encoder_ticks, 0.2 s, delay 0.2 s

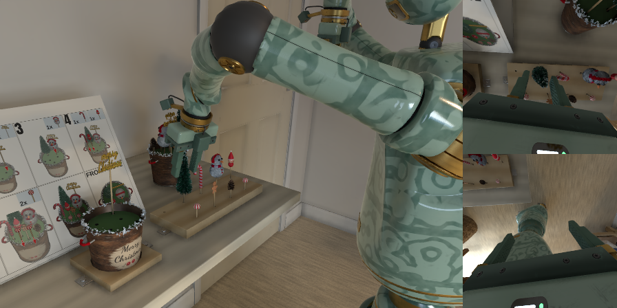R joints 131 56 -70 132 -98 140 -137, 279 -222 1171, 0 0 -100, -17 -99 0, 110. L joints 124 14 -124 90 120 -60 56, 565 41 951, 24 -13 -96, -49 -87 -1, 42. Torso joints 279. Camera 240 799 1289, 25 -91 -34, -96 -29 5
3535,2689,1255,3552,929,3643,489,110,3454,2203,634,3072,3416,1360,2688,42,279

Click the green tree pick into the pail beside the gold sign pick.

3535,2689,1255,3552,929,3643,489,110,3443,2199,632,3063,3406,1366,2686,42,279
